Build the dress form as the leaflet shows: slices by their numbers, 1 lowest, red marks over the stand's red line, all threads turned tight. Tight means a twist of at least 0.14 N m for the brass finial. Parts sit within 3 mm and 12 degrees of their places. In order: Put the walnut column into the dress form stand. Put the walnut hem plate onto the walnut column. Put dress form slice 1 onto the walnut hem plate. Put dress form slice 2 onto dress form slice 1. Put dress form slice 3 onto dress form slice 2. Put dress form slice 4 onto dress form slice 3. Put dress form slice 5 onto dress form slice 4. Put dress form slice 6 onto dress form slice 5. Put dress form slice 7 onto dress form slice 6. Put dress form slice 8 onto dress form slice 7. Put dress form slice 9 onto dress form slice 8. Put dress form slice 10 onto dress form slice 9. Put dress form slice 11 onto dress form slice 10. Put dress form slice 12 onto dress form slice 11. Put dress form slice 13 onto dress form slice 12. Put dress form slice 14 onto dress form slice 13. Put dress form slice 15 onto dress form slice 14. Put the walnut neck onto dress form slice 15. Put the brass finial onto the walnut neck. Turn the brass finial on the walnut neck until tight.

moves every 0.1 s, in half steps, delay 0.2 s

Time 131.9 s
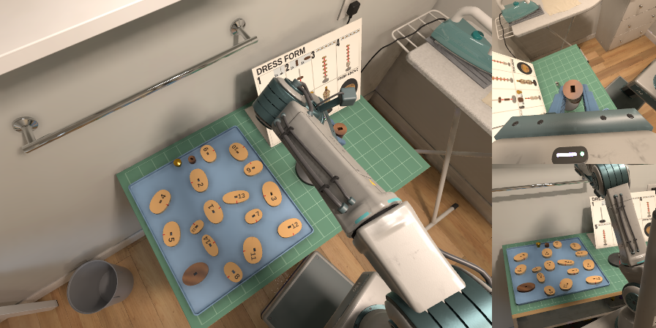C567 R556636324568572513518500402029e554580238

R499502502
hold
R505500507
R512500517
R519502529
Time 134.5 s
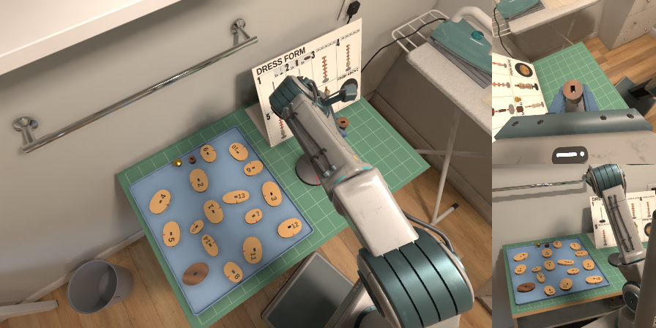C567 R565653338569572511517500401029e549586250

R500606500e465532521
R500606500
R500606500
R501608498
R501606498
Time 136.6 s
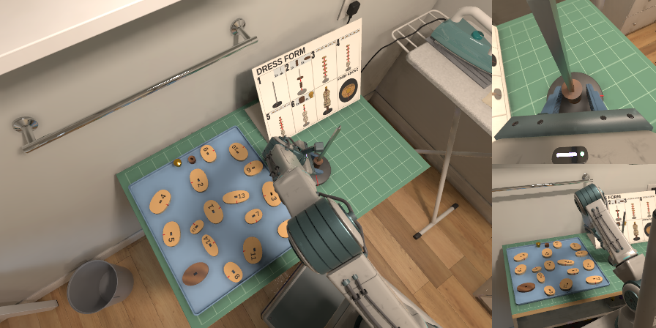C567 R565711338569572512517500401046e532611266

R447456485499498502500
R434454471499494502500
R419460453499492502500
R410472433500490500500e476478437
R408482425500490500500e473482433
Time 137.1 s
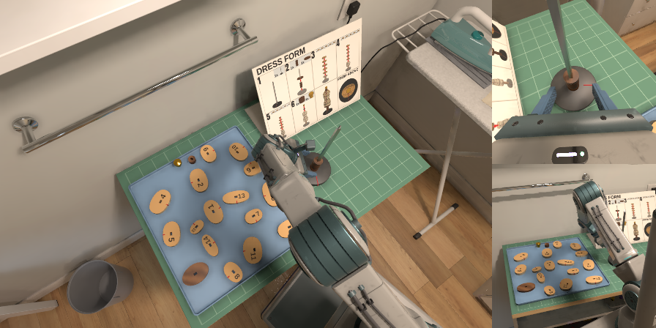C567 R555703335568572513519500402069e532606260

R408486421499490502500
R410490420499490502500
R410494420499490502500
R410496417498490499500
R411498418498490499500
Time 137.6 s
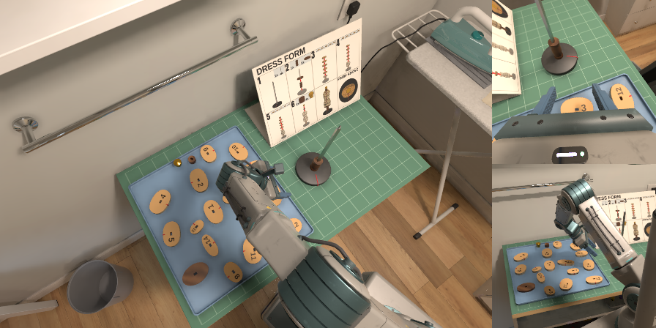C567 R531698315565573519528500404069e526601244

R411500418499490502500
R411500418499490502500
R412502416500490500500e473516451
R414504417500490500500e470522452
R414506417500490500500
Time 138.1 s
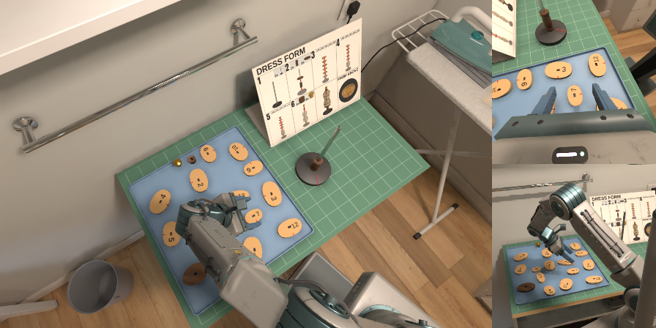C567 R506697293563574525538500407069e521601231

R414508417500490500500
R415512415500490500500
R417514416500490500500
R422516423498490499500
R430518434500490500500
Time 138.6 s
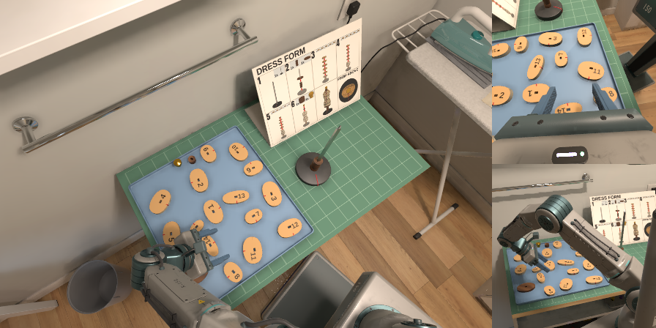C567 R483699270560573532546500411069e514608219

R443522445500490500500
R457524456500492500500
R473524473500494500500
R486522488500496500500
R494512495
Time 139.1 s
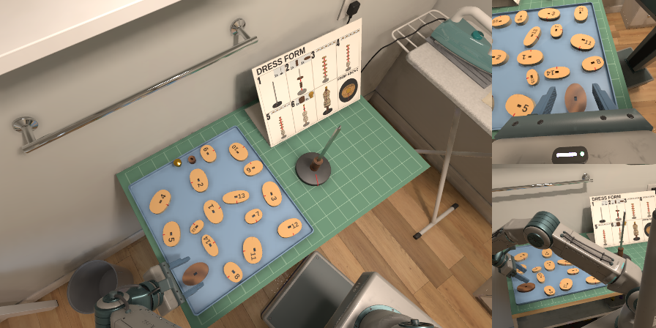C567 R465704253558573537554500416069e506620212

R498504499
hold
hold
hold
R504508504
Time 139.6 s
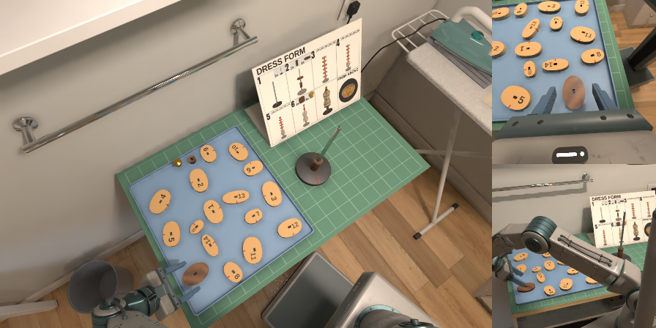C567 R463707252557573538555500417069e505623211

R507518508
R511526510
R511532510
R507534508
R504532504
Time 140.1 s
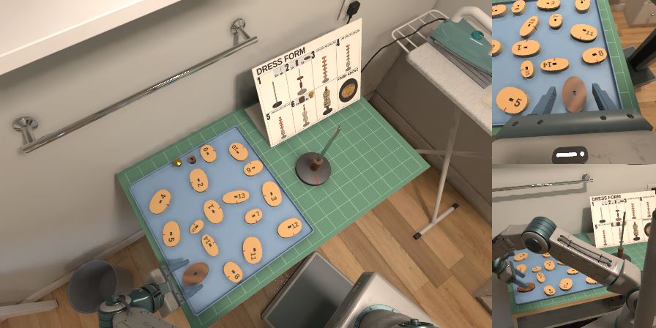C567 R465711253557573538555500417069e505623212

R501524503
R502516501499500502500
R502508501
hold
hold
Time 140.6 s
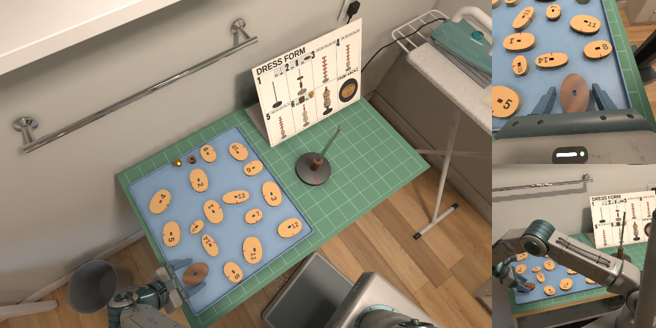C567 R466718254557573538555500417069e503626213

R500500500500500500460
R500500500500500500460
R500500500500500500460
R500500500500500500490
R500500500500500500490
R500500500500500500490
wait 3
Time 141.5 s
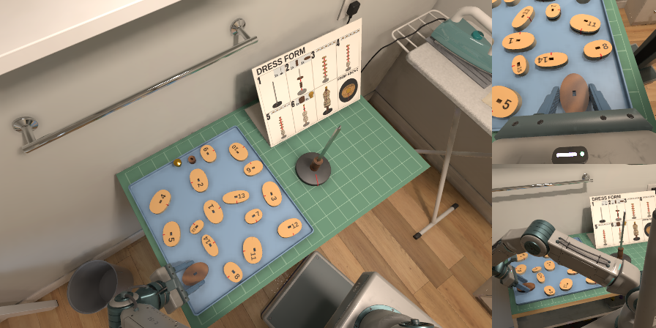C567 R466718254557573538555500417055e503627213

hold
R500480500
R504456502e511474492
R514434512500504500500
R529422523500508500500
R547418539499512502500
R564418550499512502500
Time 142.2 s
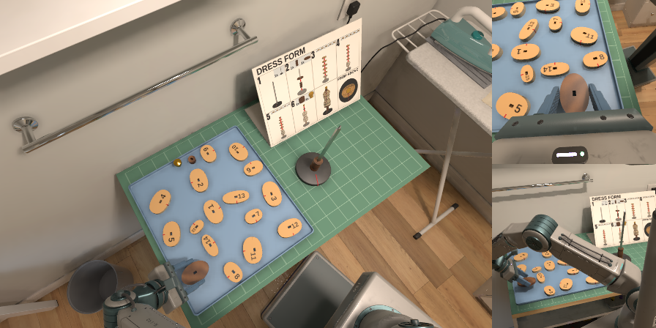C567 R468708256557573537554500416055e505621212

R571420555500512500500
R573424559500510500500
R574426562500510500500
R577428561500510500500
R577430561501512498500
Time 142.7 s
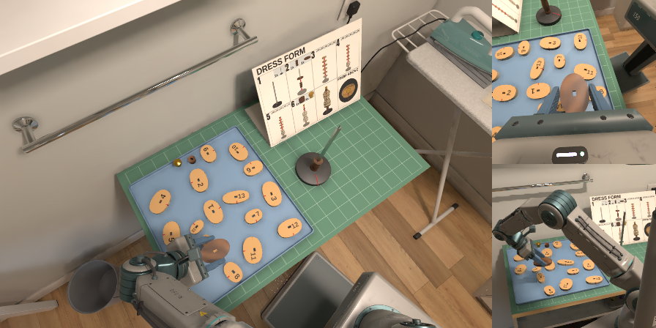C567 R486687270559575530545500411055e518602218

R578432563501512498500
R578434563500510500500e547462517
R579434566500510500500
R580436564501510498500
R581438567501510498500
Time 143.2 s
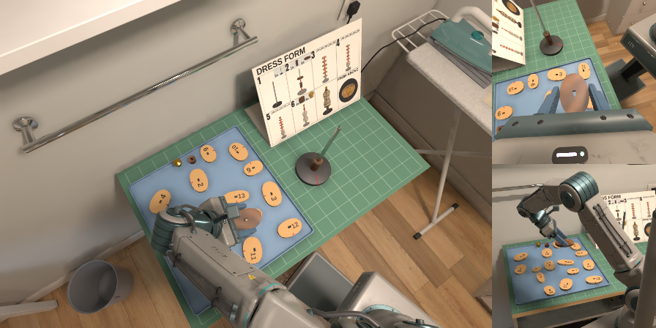C567 R507669286562575524536500407055e532589224

R581438567501510498500
R581440567501510498500
R582442568501510498500
R581444567501510498500
R576448563501510498500
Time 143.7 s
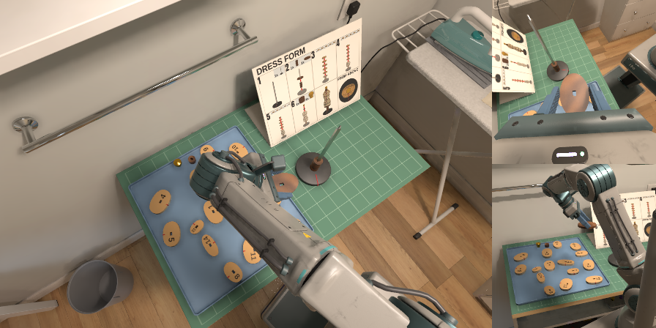C567 R528652304565574518526500404055e544582230

R569456559501510498500
R557466551501508498500
R548474542501506498500
R534484530501504498500
R521492520500504500500
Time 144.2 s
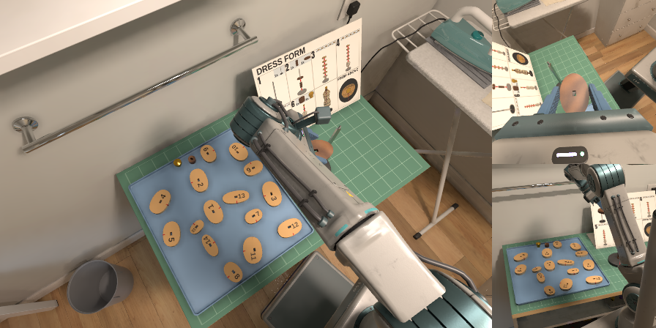C567 R547641319567573512518500402055e550581237

R511498510
hold
hold
hold
R504500506
R511500514
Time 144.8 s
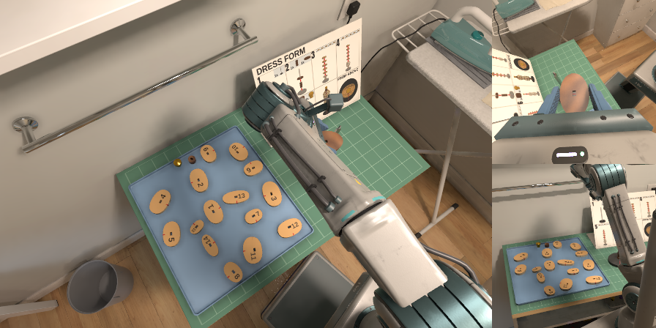C567 R551639323567573511515500401055e551581240

R521500524e496506509
R530502530
R534502535
R537504538500498500500
R534506539
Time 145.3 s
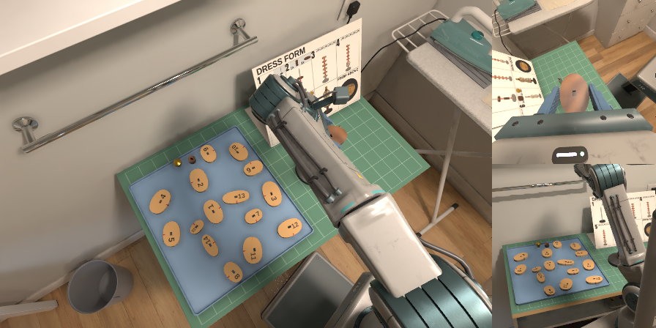C567 R555639327567573510515500401055e550582242

R530508535
R523508525
R516510517
R507514508
R503518504
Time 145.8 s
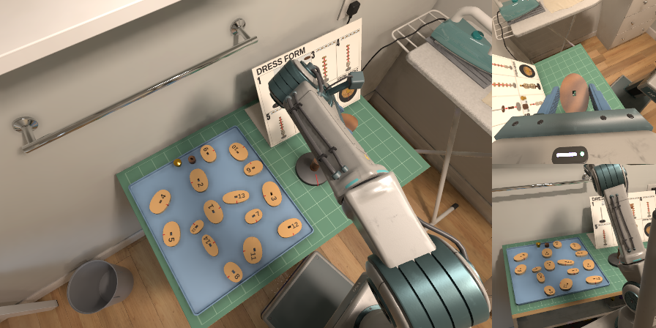C567 R563641336567573511516500401055e551584248

R500518500
R501516498
R500510500
R500504500
hold
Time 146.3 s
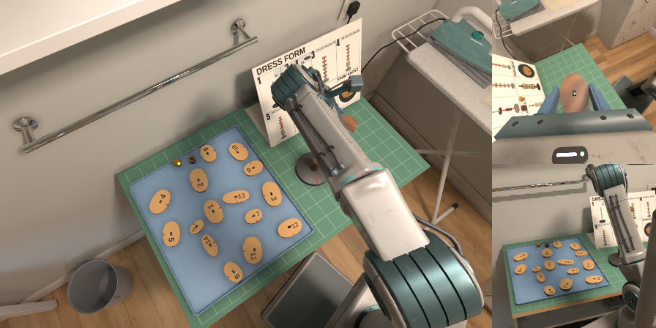C567 R564645337567573511516500401055e551585249

hold
R500508500
R500516500
R500526500
R500536500
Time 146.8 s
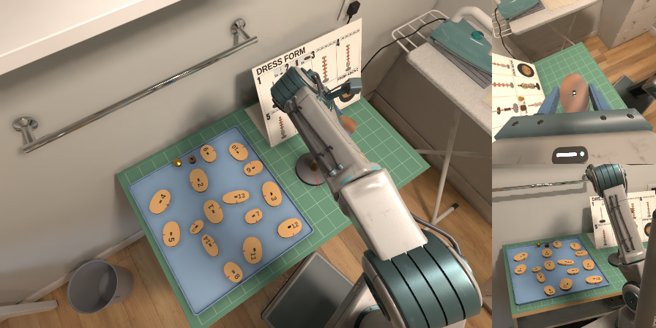C567 R564647338567573511516500401055e550585249

R500552500
R500566500
R500584500
R500598500
R500606500
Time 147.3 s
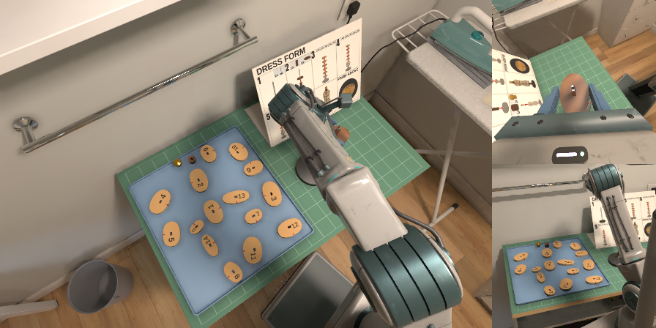C567 R564660338567573511516500401055e548588251

R498606499e463540524
R498604499
R498596499
R500576500
R500552500
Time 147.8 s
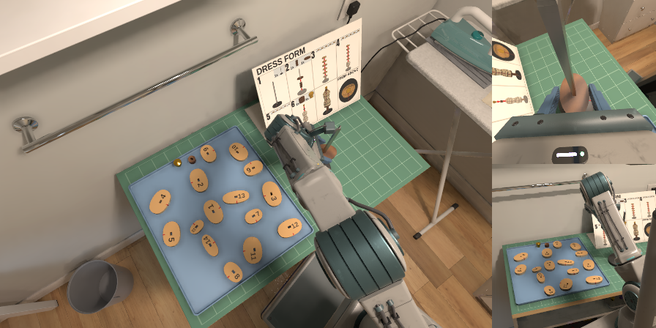C567 R564688338568573511516500401055e539597258

R498530499
R500518500
hold
R500504500
hold
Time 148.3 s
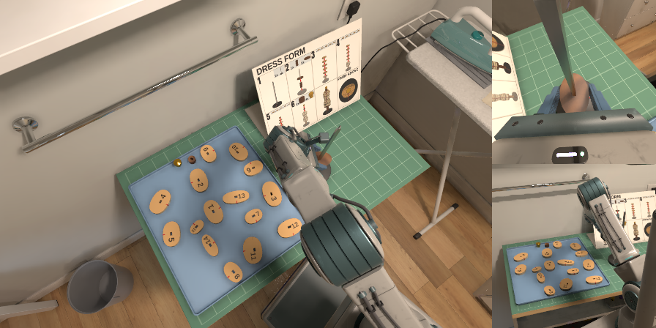C567 R564699338567573511516500401055e536603262

hold
R500504500500500500518
hold
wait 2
R500498500
hold
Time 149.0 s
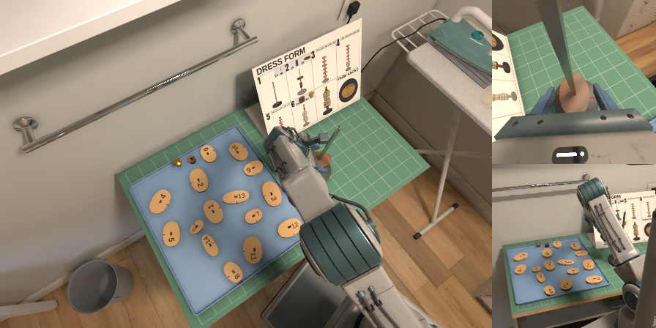C567 R564699338567573511516500401073e536604262

hold
R486484497
R470470494499498502500
R452460489496490504500
R438460485490480511500
R427468477486466515500
R418482468483454521500
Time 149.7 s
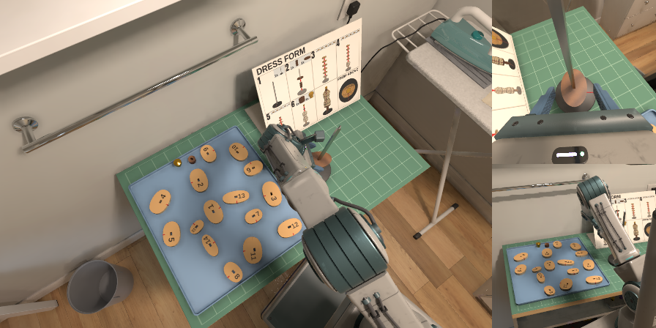C567 R558694336566574512520499402073e536601259

R411494463483448521500
R411500460486446520500
R411504458491444518500
R411506458494444517500
R412508456496444516500
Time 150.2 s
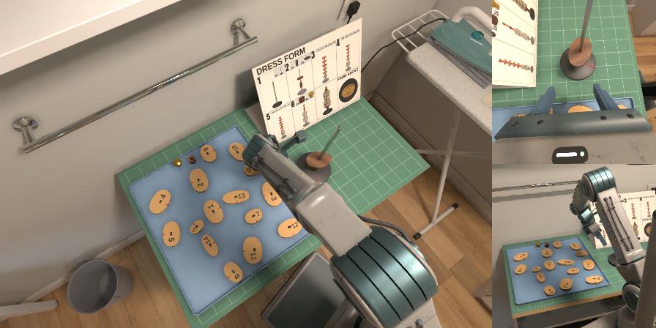C567 R536690328545586524558492419073e543590250

R412512456497442514500
R412514456503442513500
R414516457506442510500
R417516456509442509500e488494470
R417518456512444508500e480500468
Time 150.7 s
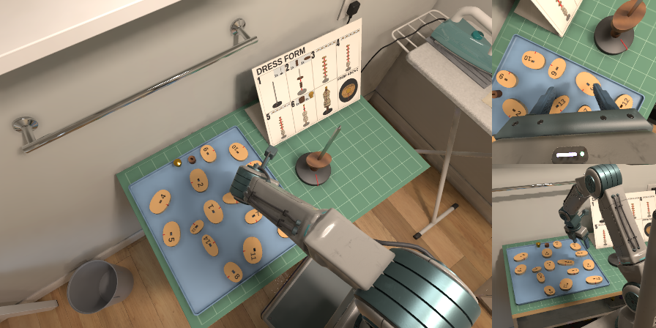C567 R513693317516591538592501460073e547584242

R420522458517446506500
R426524461518448504500
R435522465519452503500
R449520472519460503500
R460520478515468501500
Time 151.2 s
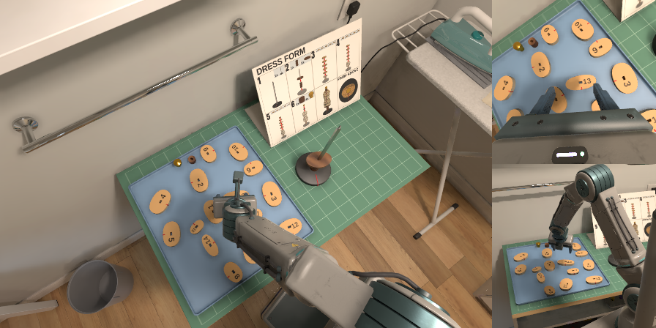C567 R491698306488586550599507512073e541585233

R469518482513474500500
R477516488513480500500
R479516489513482500500
R484516492512484499500
R488514496511486501500
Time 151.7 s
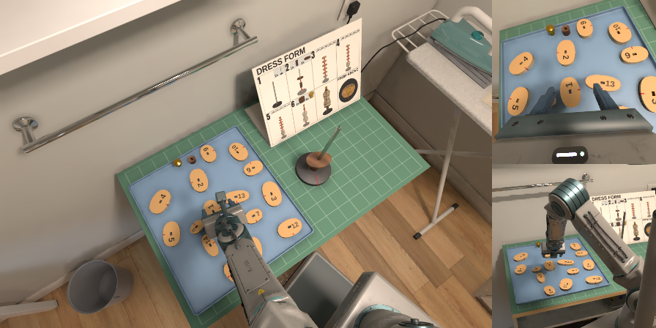C567 R480703300472578555591504541073e526594214

R494512499509488500500
R496508498506492501500
hold
hold
hold
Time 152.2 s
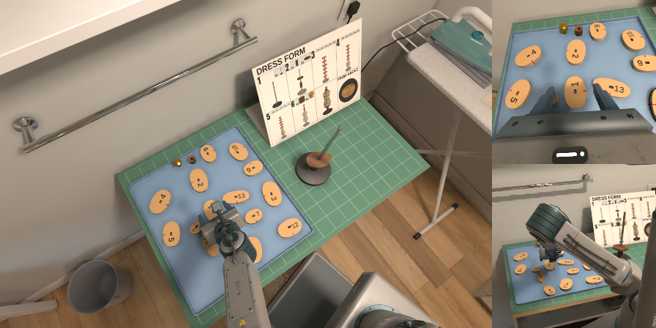C567 R477706299465573558586500552073e515606200

R497510505500500500494
R496522509500502500500
R494532513
R494534513500502500500
R497534510
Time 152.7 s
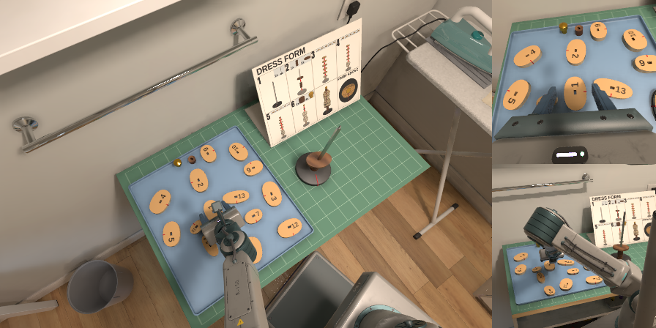C567 R477709300465573558586500551067e513609200

R499532506
R499526502
R500518500
R500510500
hold
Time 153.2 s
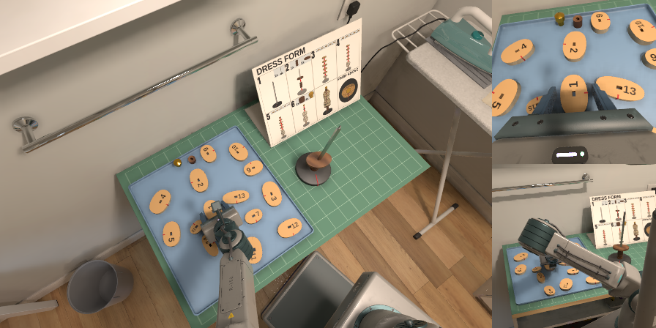C567 R476717302465573559586500551067e508618200

hold
hold
R501500498500500500460
R500500500500500500460
R500500500500500500460
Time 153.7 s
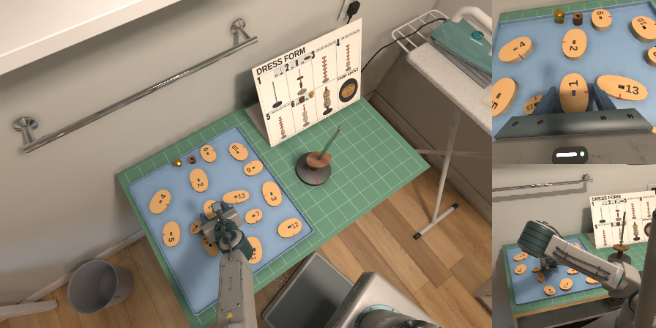C567 R476718302465573559586500551064e507620200

R502500501500500500490
R502500501500500500490
R500500500500500500490
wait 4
R500480500
R502462501498502499500
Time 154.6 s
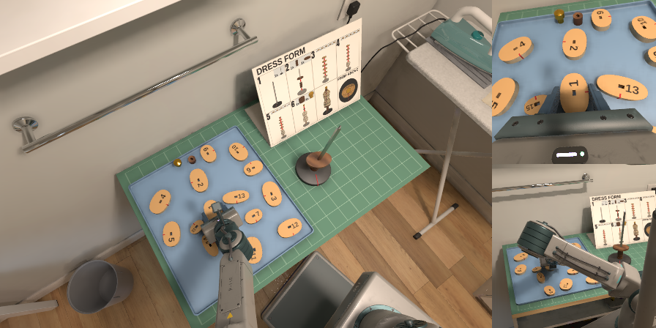C567 R476718302465573559586500551053e507620200

R506452501494508499500
R510454503489516499500
R516458504487520500500
R521460504486522502500
R522460504487522500500
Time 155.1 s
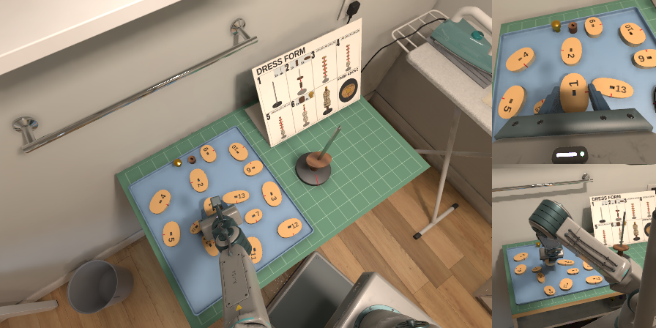C567 R477709302470576558590502543053e515606207

R523458507487522500500
R533452510487526500500
R542446510482534500500
R555436512480542499500
R567428513479550496500
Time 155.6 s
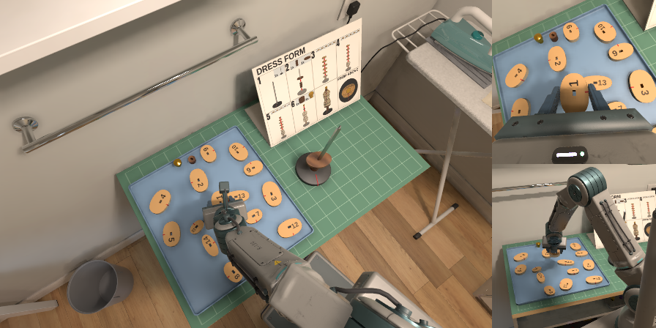C567 R485697304483583553597507521053e537586230

R572426513482554496500
R573426514486554493500
R576426518488556492500
R579426521491558491500
R581428522495558488500
